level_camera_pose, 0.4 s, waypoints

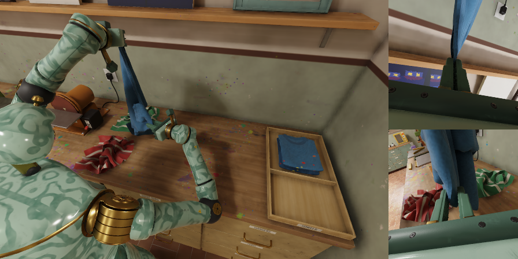R -207 552 630, -80 20 56, 58 1 82, 17. L -275 204 683, -1 35 94, -100 1 -2, 3. Base. Camera 738, -1 68 73, 100 1 0
R448638408420520556558501582017 L431551421499535594400501498003 B500500500

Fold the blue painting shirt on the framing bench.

R448638408420520556558501582004 L431551421499535594400501498006
